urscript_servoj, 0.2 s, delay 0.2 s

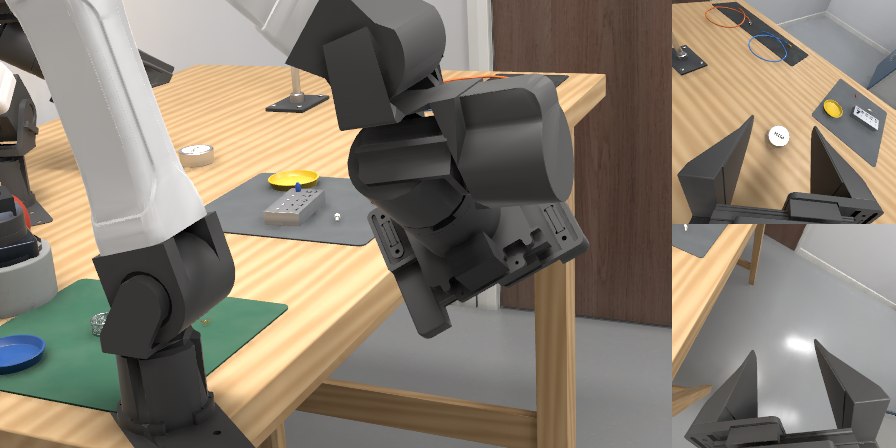R joints -52 -15 140 45 40 63, 302 -355 114, 67 39 -63, 74 -46 50, 75. L joints -56 -38 158 42 33 116, 285 341 120, 79 -33 -51, -34 -94 9, 75. Camera -127 -1014 389, 40 85 -33, 89 -45 -8
servoj([-0.9014, -0.2641, 2.4433, 0.7876, 0.6996, 1.1021]) # right
rq_move(0) # right
servoj([-0.9856, -0.6553, 2.7653, 0.7262, 0.5680, 2.0283]) # left
rq_move(0) # left

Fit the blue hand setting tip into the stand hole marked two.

servoj([-0.8896, -0.2688, 2.4420, 0.7876, 0.7105, 1.0920]) # right
rq_move(44) # right
